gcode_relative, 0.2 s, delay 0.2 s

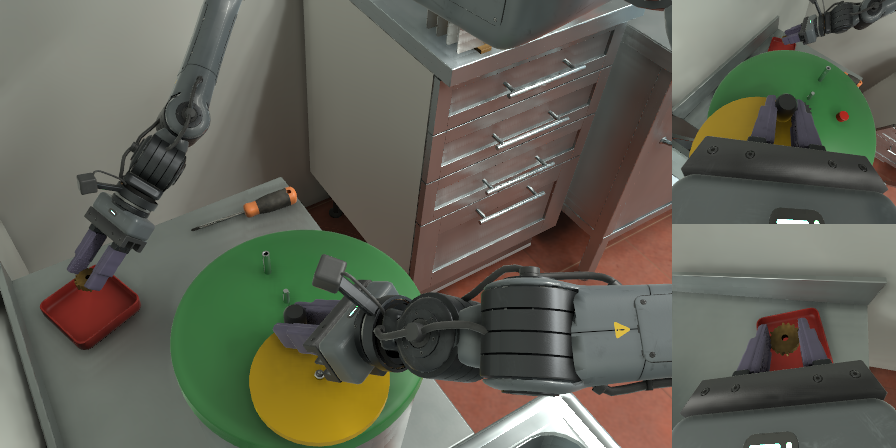R 517 -255 87, 80 14 -58, 17 -99 -1, 38. L 397 153 310, 23 -77 -59, -96 -28 0, 23. Base. Camera 619 501 920, -42 -53 -74, -78 62 0

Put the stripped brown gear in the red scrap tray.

T1 G91 G1 X-0.5 Y0.1 Z-2.3 A0.0 B0.0 C0.0 S0.0
T2 G91 G1 X0.0 Y0.0 Z0.0 A0.0 B0.0 C0.0 S0.0
